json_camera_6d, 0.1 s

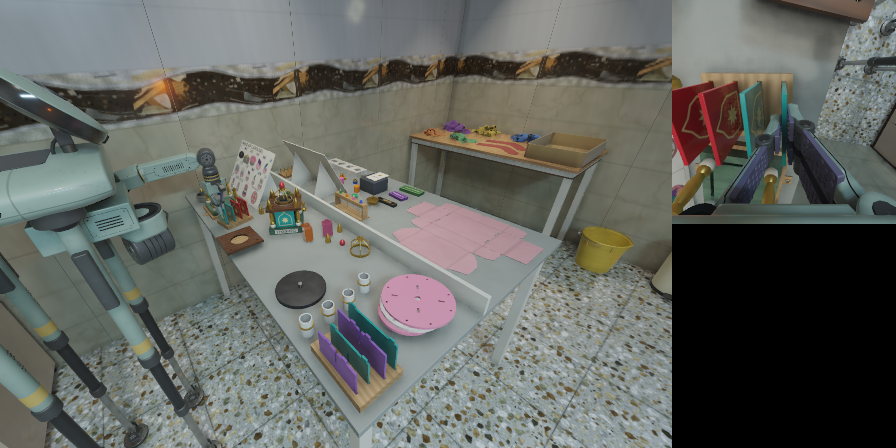R -528 -65 1286, 4 86 51, -67 40 -62, 4. Base. Camera 663, -4 -86 -51
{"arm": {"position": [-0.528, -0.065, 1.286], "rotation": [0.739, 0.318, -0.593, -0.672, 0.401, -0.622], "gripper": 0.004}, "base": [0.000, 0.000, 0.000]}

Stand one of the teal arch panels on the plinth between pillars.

{"arm": {"position": [-0.529, -0.088, 1.273], "rotation": [0.740, 0.318, -0.593, -0.672, 0.403, -0.622], "gripper": 0.000}, "base": [0.000, 0.000, 0.000]}
